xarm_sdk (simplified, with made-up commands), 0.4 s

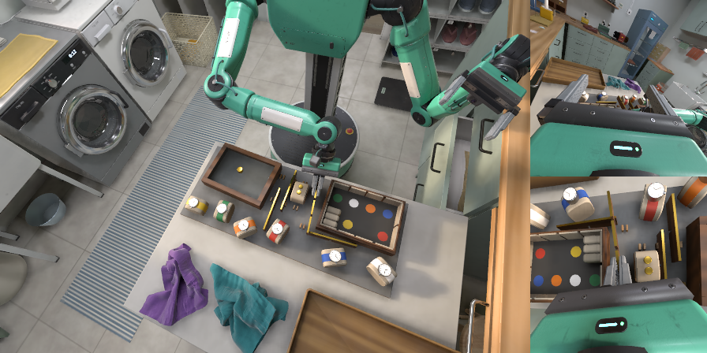R 617 184 96, 60 8 -79, 13 -99 0, 4. L 462 456 396, 93 -35 -7, -32 -91 27, 110. Camera 945 240 884, -36 -27 -89, -39 91 -12
right.set_servo_cartesian([617.3, 184.2, 96.2, -179.7, -37.6, 7.4])
right.set_gripper_position(29)
left.set_servo_cartesian([462.3, 455.6, 395.9, 104.6, -73.7, 55.4])
left.set_gripper_position(850)

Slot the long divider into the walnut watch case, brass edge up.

right.set_servo_cartesian([620.2, 212.1, 108.0, -179.4, -38.0, 24.5])
right.set_gripper_position(2)
left.set_servo_cartesian([462.5, 455.4, 395.8, 104.6, -73.7, 55.4])
